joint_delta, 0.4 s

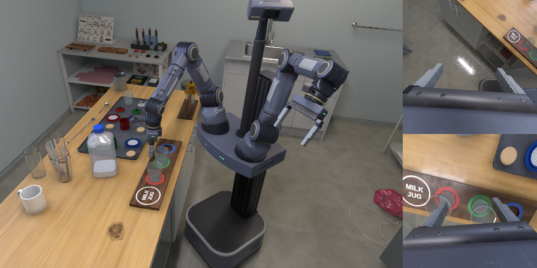R joints -30 38 -15 93 -19 52 55, 505 -101 139, 11 -5 -99, -45 -89 0, 92. L joints 58 -22 3 81 19 88 -61, 274 459 469, 56 -4 -83, -8 -100 0, 110. Torso joints 577. Base. Camera 1010 888 992, -52 -63 -57, -80 60 6

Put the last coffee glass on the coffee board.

R594400475593484468388500 L500500501500500500500500
